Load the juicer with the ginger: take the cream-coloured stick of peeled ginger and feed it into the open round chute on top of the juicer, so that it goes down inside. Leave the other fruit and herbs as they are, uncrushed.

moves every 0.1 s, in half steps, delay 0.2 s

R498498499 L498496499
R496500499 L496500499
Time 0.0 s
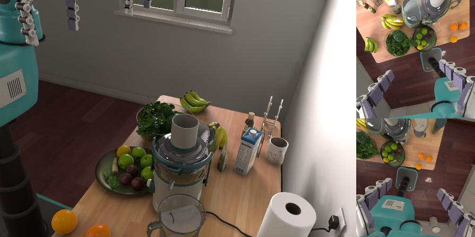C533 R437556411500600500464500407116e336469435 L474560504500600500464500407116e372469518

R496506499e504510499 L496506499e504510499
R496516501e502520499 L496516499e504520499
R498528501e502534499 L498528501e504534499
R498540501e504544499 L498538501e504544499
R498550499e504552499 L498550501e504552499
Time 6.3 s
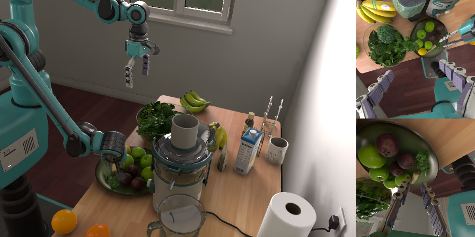C533 R458695459489582556402500481031e401571430 L474626504500600500464500407116e372534518

hold
hold
R498496499
hold
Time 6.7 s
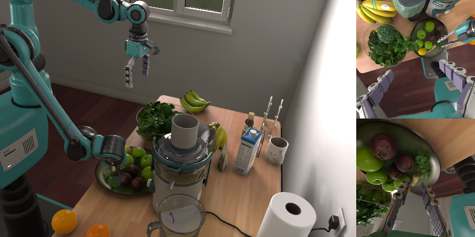C533 R458697460489582556402500481031e402572430 L474626504500600500464500407116e372534518

hold
R496494499
R496492499
hold
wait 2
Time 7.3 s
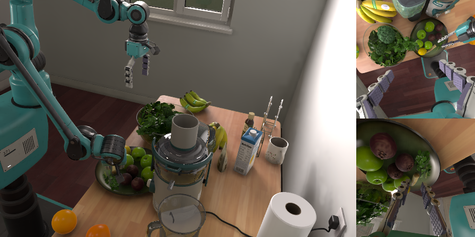C533 R458696459489582556402500481031e401571430 L474625504500600500464500407116e372534518

hold
R496510507
R494526515
R492542527
R490550533
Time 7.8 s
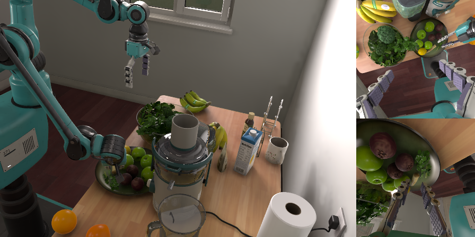C533 R457698460489582556402500481031e402572430 L474625504500600500464500407116e372534518

R492548533
R492540527
R494528521
R494518515
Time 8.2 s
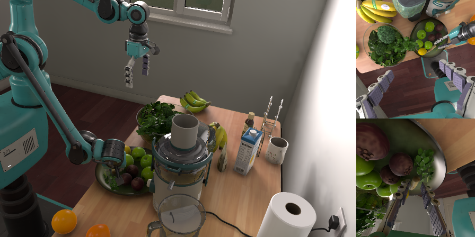C533 R456707466489582556402500481031e406578433 L474626504500600500464500407116e372534518

R495512509
R496508507
hold
hold
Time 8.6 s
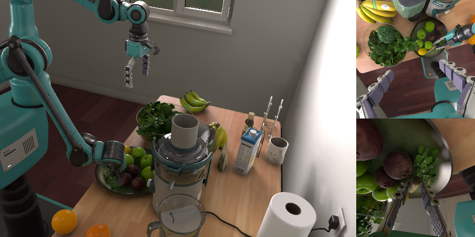C533 R456709468489582556402500481031e407580434 L474625504500600500464500407116e372534518

hold
R498496499502500501484
hold
hold
hold
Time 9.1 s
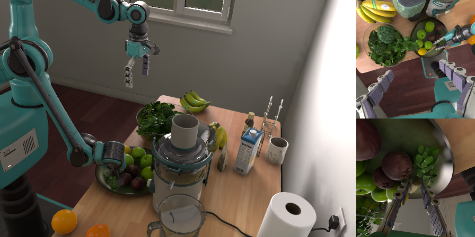C533 R456710468489582557402500481031e408581434 L474626504500600500464500407116e372534518

hold
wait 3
R499482496
R501464490
R503434484
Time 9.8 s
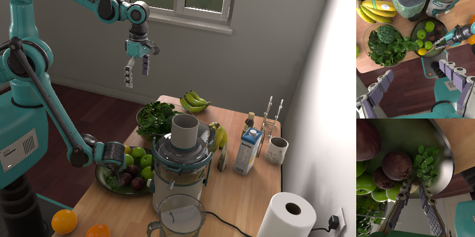C533 R456709468489582557402500481021e407581434 L474626504500600500464500407116e372534518

R504408480499500498500
R508382479495496496500
R513364479490494491500
R516356482481488486500
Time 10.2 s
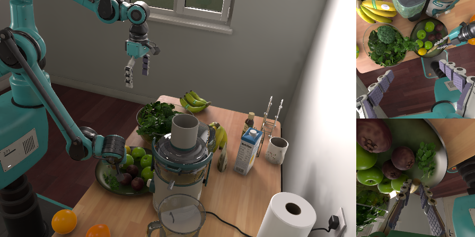C533 R457697465489582556402500480021e401571433 L474626504500600500464500407116e372534518

R517356484475482480500
R519362485468478476500
R523368486466476473500
R525372486464476473500
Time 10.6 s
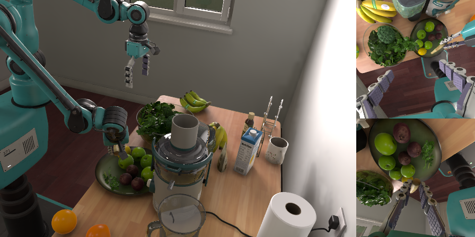C533 R460674462492590544404506472021e386554436 L474626504500600500464500407116e372534518

R527374487464474473500
R531376486462474472500
R536376485462474472500
R538378484462474472500
